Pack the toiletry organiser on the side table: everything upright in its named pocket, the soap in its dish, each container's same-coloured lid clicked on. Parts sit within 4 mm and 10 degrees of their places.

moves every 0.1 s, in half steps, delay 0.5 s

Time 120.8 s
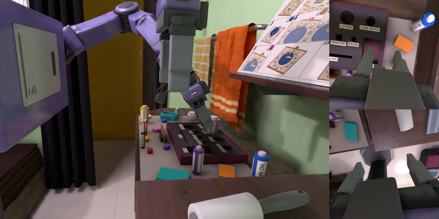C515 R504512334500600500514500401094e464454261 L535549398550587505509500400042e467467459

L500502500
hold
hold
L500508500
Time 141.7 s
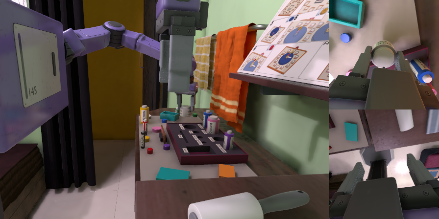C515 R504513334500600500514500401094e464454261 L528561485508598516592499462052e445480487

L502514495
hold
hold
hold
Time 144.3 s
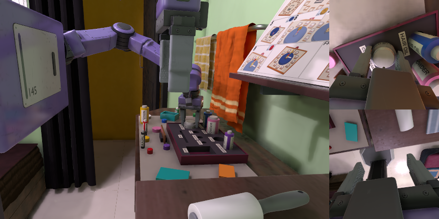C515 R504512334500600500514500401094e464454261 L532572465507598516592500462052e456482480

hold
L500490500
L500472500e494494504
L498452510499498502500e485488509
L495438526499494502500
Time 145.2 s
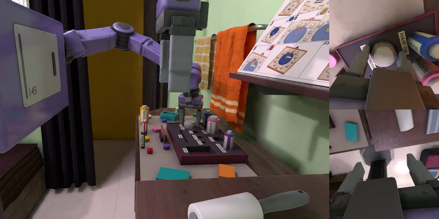C515 R504513334500600500514500401094e464454261 L532570465507598516592500462061e455482481

L477486632490474502497
L478494633489472504500
L478498633489474504500
L478504633490474502500
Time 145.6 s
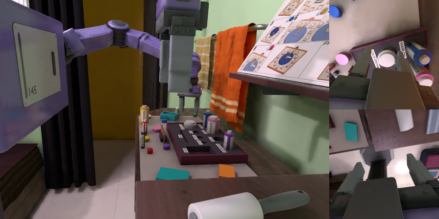C515 R504513334500600500514500401094e464454261 L530560475505599514595500469040e450479484

L479512626491474500500
L479522617491476500500
L484532596494480499500
L489538563496488500500
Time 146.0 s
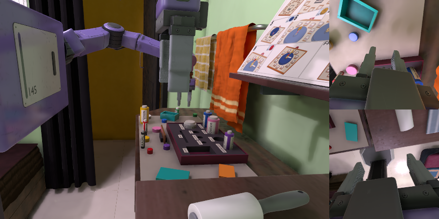C515 R504512334500600500514500401094e464454260 L526558495502600508598500482036e444481488

L496534533498494499500
hold
hold
hold
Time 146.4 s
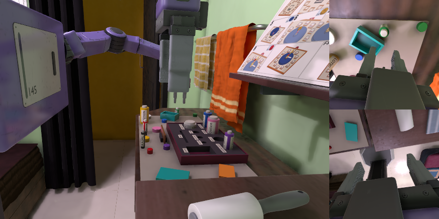C515 R504512334500600500514500401094e464454260 L522560519500600501600500499036e445486489

hold
hold
hold
L500510500
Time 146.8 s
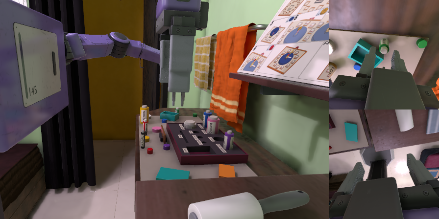C515 R504513334500600500514500401094e464454260 L521565525500600500600500503036e449491487

L500520500
L500540500
L500552500
L500548500502498501500
L500532500
L500514500
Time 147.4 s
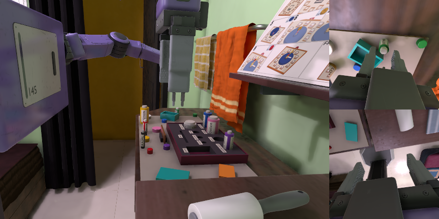C515 R504513334500600500514500401094e464454261 L521566525500600500600500503036e449491488

L498506499500500500500
hold
L500500500500500500483
hold
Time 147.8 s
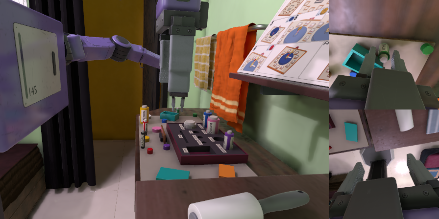C515 R504513334500600500514500401094e464454261 L521574525500600500600500503036e450495487

hold
hold
L500496500500500500494
L500482500
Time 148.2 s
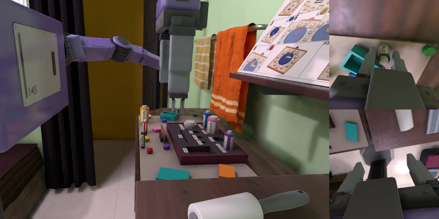C515 R504512334500600500514500401094e464454261 L521575525500600500600500504036e451496487

L500462496
L503438479
L507422459
L513422427
L517434403
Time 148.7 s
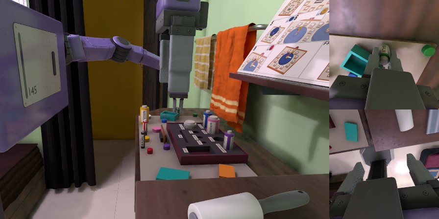C515 R504513334500600500514500401094e464454261 L521575525500600500600500504023e451496487

L521450383
L523464374
L524476371
L523482368
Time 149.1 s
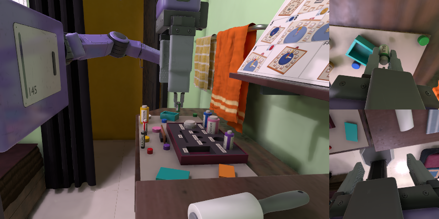C515 R504513334500600500514500401094e464454261 L522564521500600501600500504023e448491488

L524488366
L524492366
L524496366
L523502368
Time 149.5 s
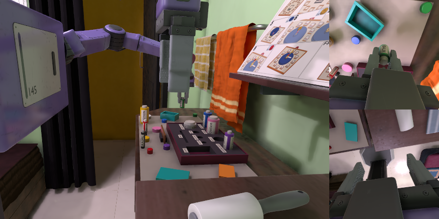C515 R504513334500600500514500401094e464454261 L526556502500600501600500504023e445483488

L525510369
L523522374
L519536393
L514550419
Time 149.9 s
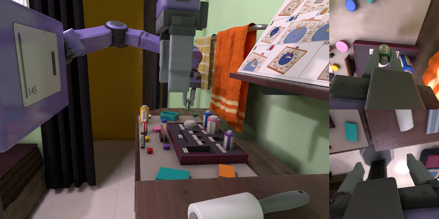C515 R504513334500600500514500401094e464454261 L530554479500600501600500504023e448480485

L510556454
L504552480
L501536494
hold
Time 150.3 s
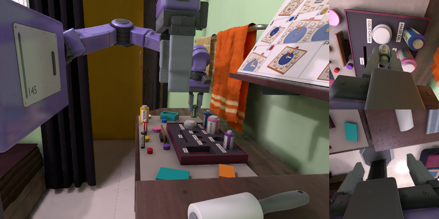C515 R504513334500600500514500401094e464454261 L534556457499600501600501504023e456478479

hold
L500500500
hold
hold
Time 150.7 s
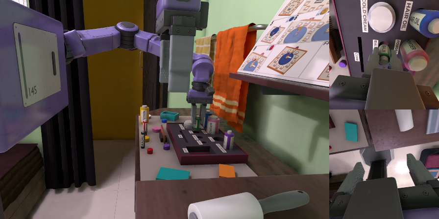C515 R504513334500600500514500401094e464454261 L536564449499600501600501504023e461482475

hold
hold
L500502500
L500506500
L500510500
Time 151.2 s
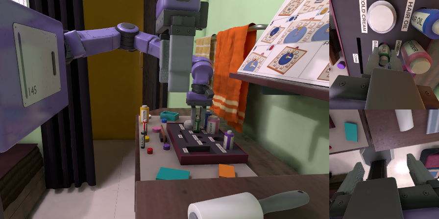C515 R504513334500600500514500401094e464454261 L536566449500600500600500504023e462483475

L500510500
L500512500
L498512499
L498512499
L500512500
L500512500
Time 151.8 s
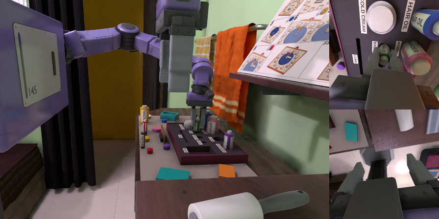C515 R504513334500600500514500401094e464454261 L536567449500600500600500504023e462483475

L500512500
L500510500
L500510500
L500512500
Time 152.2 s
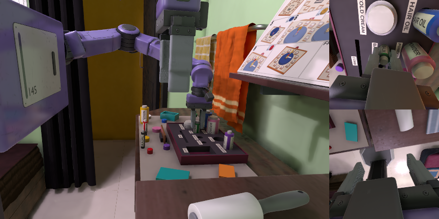C515 R504513334500600500514500401094e464454261 L536569449500600500600500504023e462484475

L500512500
hold
hold
hold
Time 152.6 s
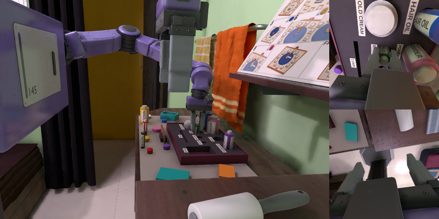C515 R504513334500600500514500401094e464454261 L536571449500600500600500504023e463485475

L500500500500500500510
L500500500500500500508
hold
hold
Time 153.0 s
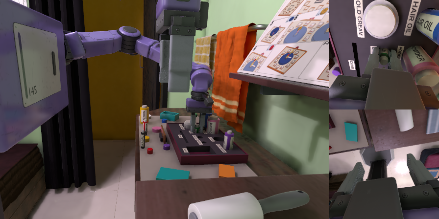C515 R504513334500600500514500401094e464454261 L536573449499600500600500504023e463486475

L500498500
L500484500
L497466501
L488450501
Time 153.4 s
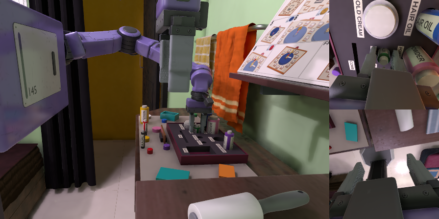C515 R504513334500600500514500401094e464454261 L536573449500600500600500504032e463486475

L473442506
L444444512
L417452520
L393464525500502500500
L380472528
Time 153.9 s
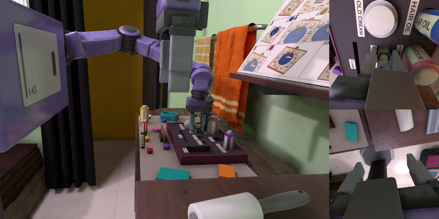C515 R504513334500600500514500401094e464454261 L536572449500600500600500504031e463485475

L376480528
L374486527499500502500
L374492527
L376498528
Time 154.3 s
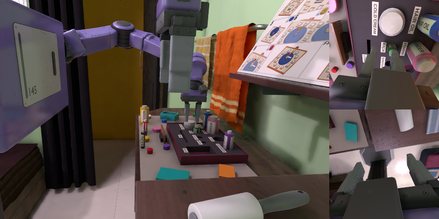C515 R504513334500600500514500401094e464454261 L528562450500600501600500504031e455480480

L386510526
L402522520
L431532513
L460536506
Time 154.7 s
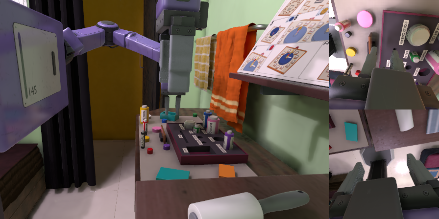C515 R504513334500600500514500401094e464454261 L508558455501600500600499503031e435480491

L481528503
hold
hold
hold
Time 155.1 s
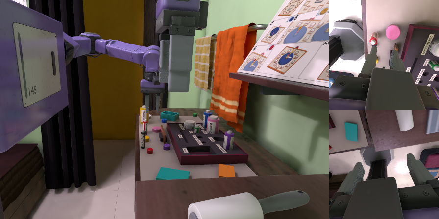C515 R504512334500600500514500401094e464454260 L488558460501600500600499503031e414493498

hold
L499508502
L499520502
L497544501
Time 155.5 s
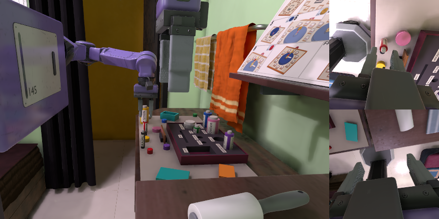C515 R504513334500600500514500401094e464454261 L483563461500600500600500503031e409500499

L498560499
L500554500498500499500
L500536500
hold
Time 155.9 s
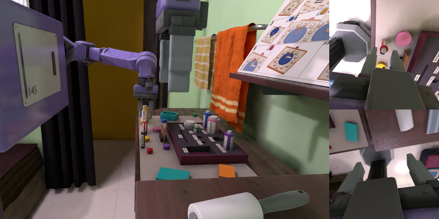C515 R504513334500600500514500401094e464454261 L483564461500600500600500503031e409500499

hold
hold
L500500500500500500483
hold
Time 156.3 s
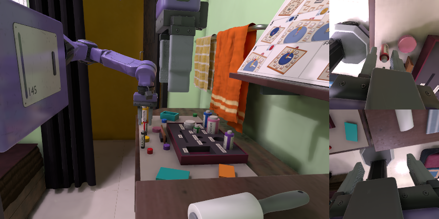C515 R504513334500600500514500401094e464454261 L483573461500600500600500503031e411499499

hold
hold
L500498500
L501482498500500500494
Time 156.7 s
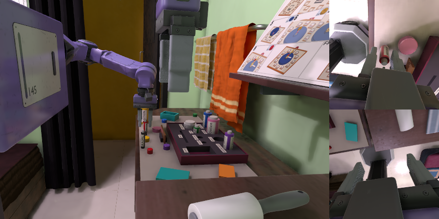C515 R504512334500600500514500401094e464454261 L483574461500600499600500503031e411499499

L505462498
L517438492
L533424484
L560426472
L586440459
L606460449
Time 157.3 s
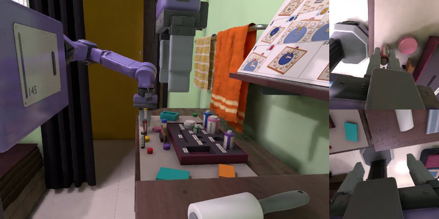C515 R504513334500600500514500401094e464454261 L483574461500600499600500503018e410499499

L617476443
L623490441
L625498440
L625506440
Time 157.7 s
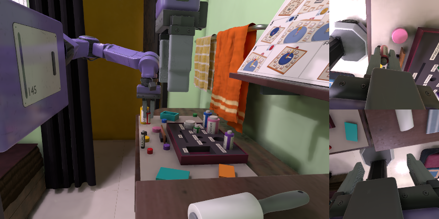C515 R504512334500600500514500401094e464454261 L488562459500600500600500503018e415492498

L623514441
L615524444
L601534451
L574542465
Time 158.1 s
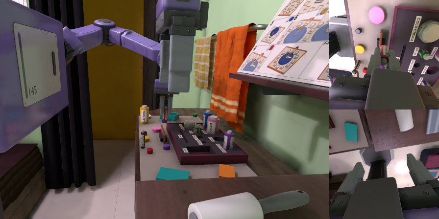C515 R504513334500600500514500401094e464454261 L507556450499600500600501503018e437476490

L546544481
L520532494
L506516501501500498500
hold
